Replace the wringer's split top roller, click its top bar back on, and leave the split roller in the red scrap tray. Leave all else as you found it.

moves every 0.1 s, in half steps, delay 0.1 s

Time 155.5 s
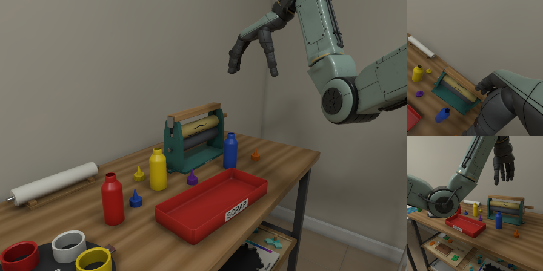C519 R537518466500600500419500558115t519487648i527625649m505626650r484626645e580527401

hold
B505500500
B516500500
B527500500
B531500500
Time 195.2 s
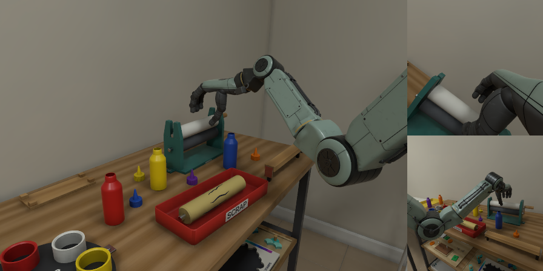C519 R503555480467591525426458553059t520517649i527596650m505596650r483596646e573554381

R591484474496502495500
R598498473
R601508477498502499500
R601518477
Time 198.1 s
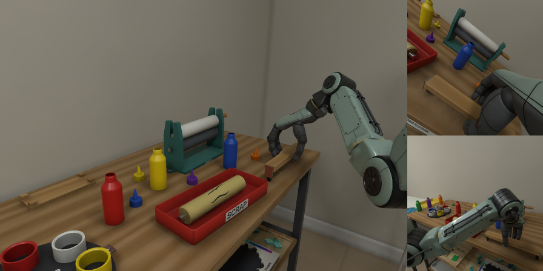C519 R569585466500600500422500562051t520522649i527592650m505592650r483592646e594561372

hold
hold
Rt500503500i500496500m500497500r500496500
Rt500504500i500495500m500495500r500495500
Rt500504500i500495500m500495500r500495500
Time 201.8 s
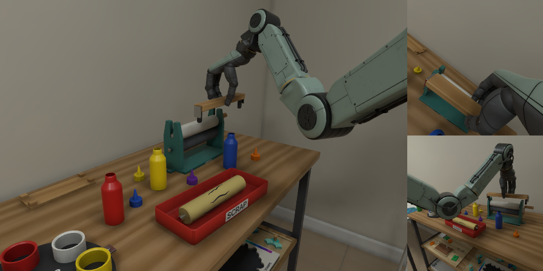C519 R513542480500600500419500558028t520531648i527578650m505578649r483577645e567535400

R425476519502498501500
R440484516502498501500
R459494511
R474502506
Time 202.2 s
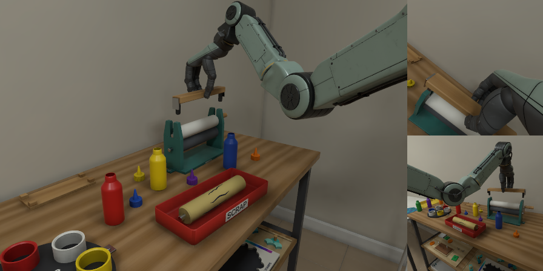C519 R497538484500600500418500557028t520531648i527578650m505578649r483577645e557525404

R486506504
hold
hold
hold
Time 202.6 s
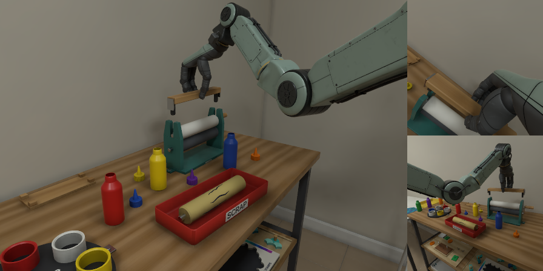C519 R495539485500600500418500557028t520531648i527578650m505578649r483577645e555524405

R502510501499500502500
R502522501496500502500
R502528501
R502524501498500499500
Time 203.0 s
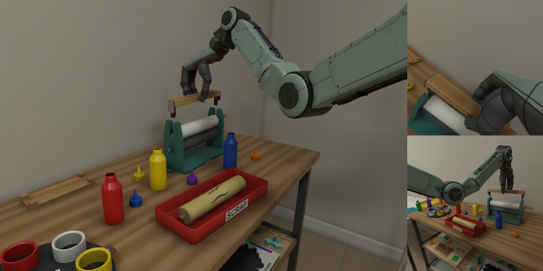C519 R495542485498600498418500557028t520531648i527578650m505578649r483577645e556525404

R502522501
R500518500
R500512500
hold
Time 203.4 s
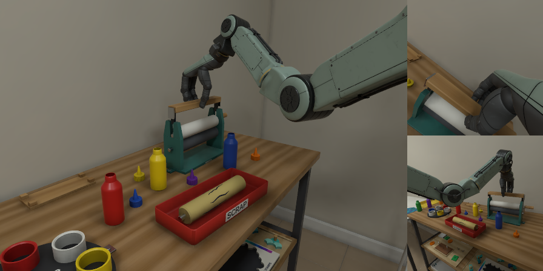C519 R495547485499600498418500557028t521531648i527578650m505578649r483577645e557526403

hold
R501498498
R501500498t500532489i500481494m501491497r501496499
R501510498t501542483i500475491m501488496r501494498
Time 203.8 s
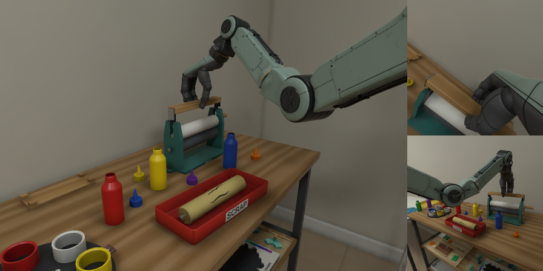C519 R495547485499600498418500557028t521531648i527578650m505578649r483577645e557527403

R501520498t502544482i499474490m501487495
R500524500t502545481i499473490m500486495
R500524500
R501522498
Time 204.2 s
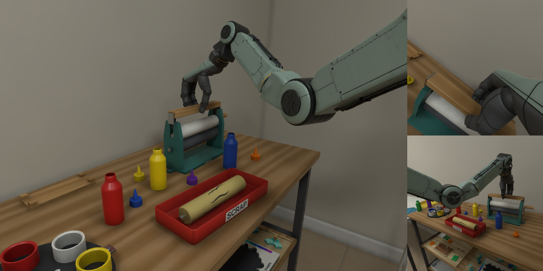C519 R495552485499600498418500557027t521532648i528578650m505578650r484577645e557528402

R501520498
R500524500
R500534500
R502542501
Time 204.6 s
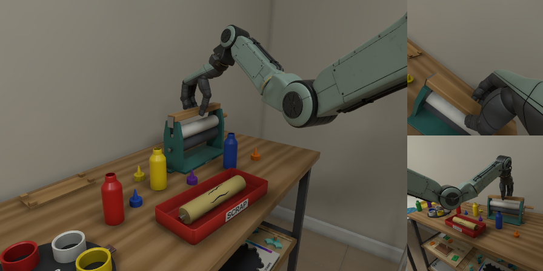C519 R495554485498600499418499557027t521532648i528578650m505578650r484577645e557529401

R502548501t504544481
R502550501
hold
hold
R500534500
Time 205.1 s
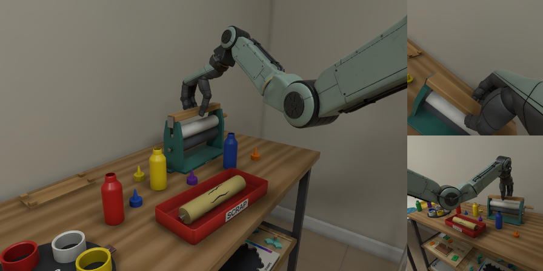C519 R495554485498600500417498556027t521532648i528578650m505578649r484577645e557529401

R502518501
R502506501
R503494499
R503492499
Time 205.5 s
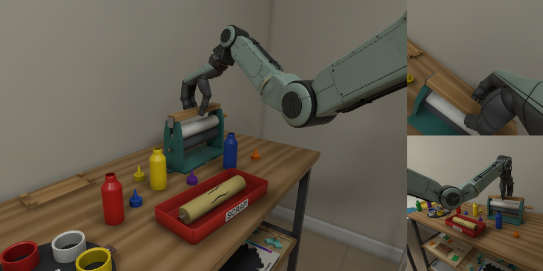C519 R495554485499600498417500556027t521532648i528578650m505578650r484577645e557529402

hold
hold
R501496498500500500500
hold
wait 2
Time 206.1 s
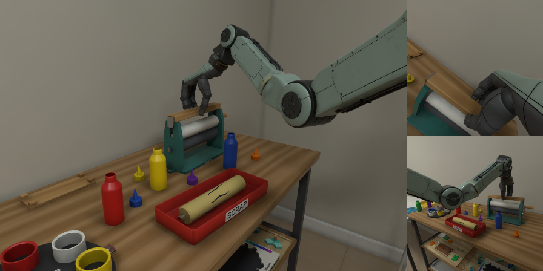C519 R495554485499600498417500556027t521532648i528578650m505578650r484577645e557529402

R501498498t502528491i498483495m501492497r500497499
Rt500505499i500497499m500498499r500499500
Rt500499500i501500500m500501500r500501500
Ri501500500
Ri500501500r500501500
Rt500500499m500501500r500501500
Rt500497500i500503500m500504500r500504500
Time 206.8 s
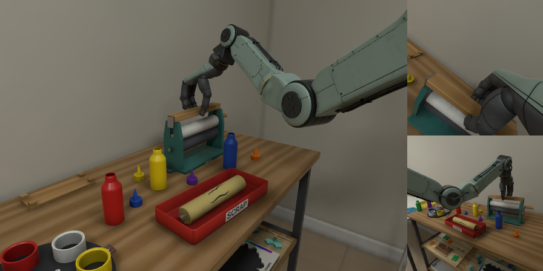C519 R495553485499600498417500556032t521529649i529581650m505580650r484579645e557529402

Rt499495500i499505499m500506499r500506500
Rt499497500
Rt499500500i499501500m500502500
R500494500t499498500i500503500m500503500r500504500
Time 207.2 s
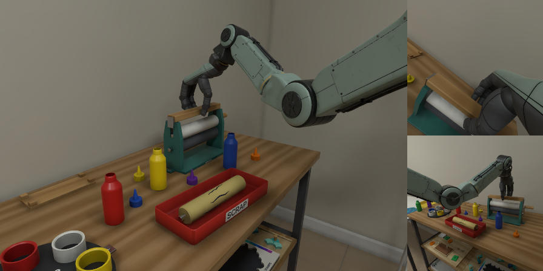C519 R495553485499600498417500556041t521526648i528586650m505586649r484585645e557529402

R500478500t499495500i500506500m500506500r500507500
R500462500t499491500i500509500m500509500r500510500
R500452500t499490500i500510500m500510500r500510500
R504446498499502502500t500489500i500510500m500510500r500510500
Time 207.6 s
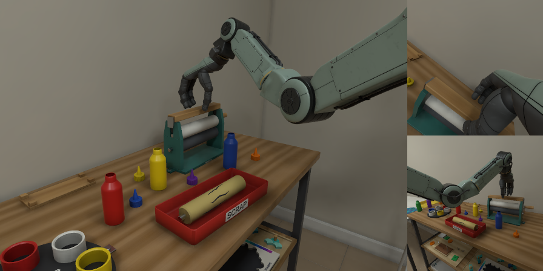C519 R495548485499600498417500556055t519519648i528593650m505594649r484594645e557527403

R512436491501502505500t500489500i500510500m500510500r500511500
R524436482508502509500t500490500i500509500m500509500r500510500
R539452472513502514500r500506500
R549466463515502518500
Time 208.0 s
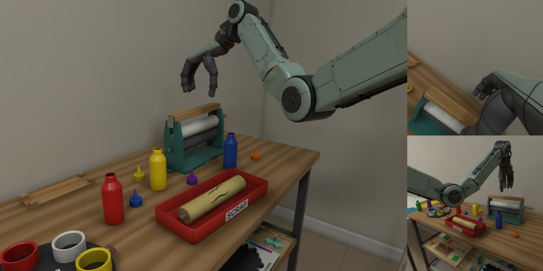C519 R498534483493600503419493558081t519506648i528606650m505606650r484607646e558527404

R556472458516502521500
R561474454517502523500
R556478454516502521500
R551480460514502520500
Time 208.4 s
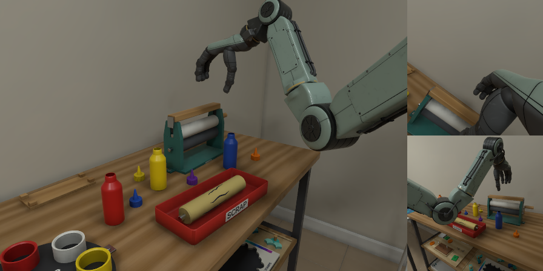C519 R510528474477596516423472557084t519505648i528607650m505607649r484608646e568540396

R538486471510502515500
R525492480506502510500
R512496491
hold
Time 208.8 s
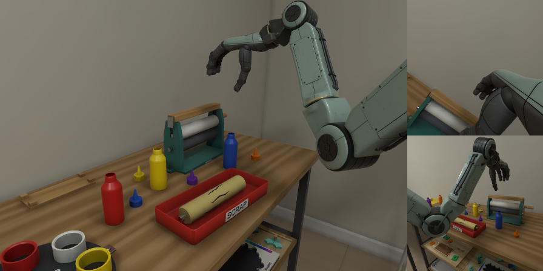C519 R517524469468592524427460555084t519504648i528607650m505607649r484608646e575549389

R500500500500500500500
hold
hold
hold
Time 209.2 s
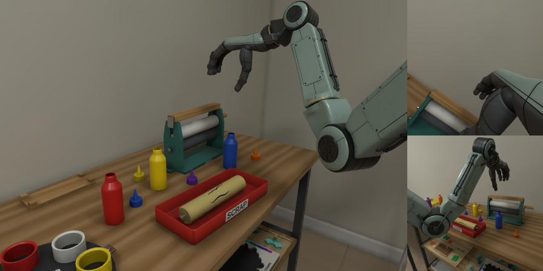C519 R517524468468592524427460555084t519504648i528607650m505607649r484608646e576549388

hold
hold
hold
hold
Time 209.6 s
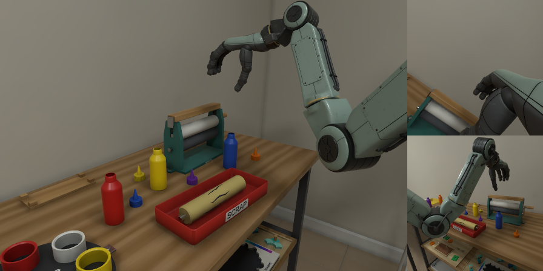C519 R517524469468592524427460555084t519505648i528607650m505607649r484608646e576549388

done
